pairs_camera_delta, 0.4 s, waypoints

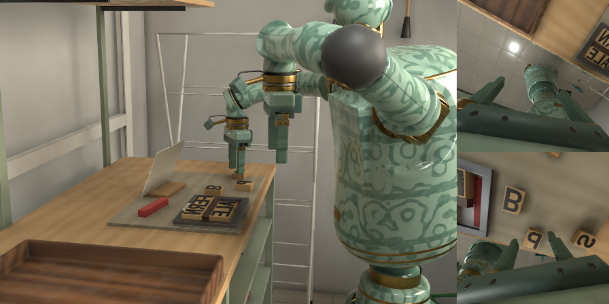R 25 46 1643, -1 98 22, -32 -21 92, 60. L 98 -4 1094, 0 97 23, -5 -23 97, 110. Camera 494, 0 -97 -22

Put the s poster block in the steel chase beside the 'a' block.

R: position x=+10 y=-16 z=+75 rotation rx=+0.0 ry=+21.8 rz=+4.9 | L: rotation rx=-0.1 ry=+0.0 rz=+0.0
